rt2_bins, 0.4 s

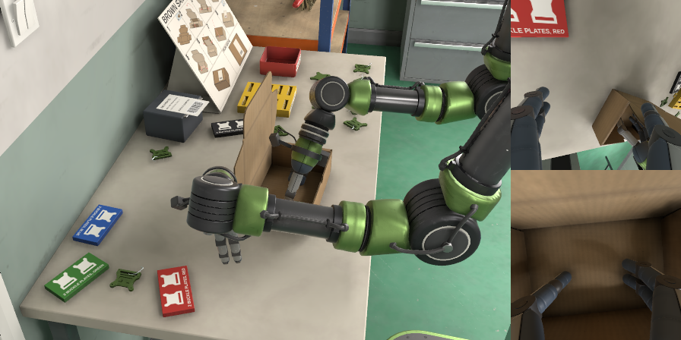R 483 -55 21, 25 -4 -97, -4 -100 3, 73, tips 0 -44 145, 12 45 147, -12 46 146. L 562 161 101, 4 -43 -90, 32 -85 41, 126, tips 0 75 145, 12 -74 147, -12 -74 147. Base. Camera 278 985 868, 21 -77 -60, -97 -26 -1

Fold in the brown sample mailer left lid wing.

0 129 128 127 128 128 128 99 128 127 128 128 128 128 128 128 128 128 128 128 128 128 128 0 128 128 128 128 128 128 128 128 128 128 128 128
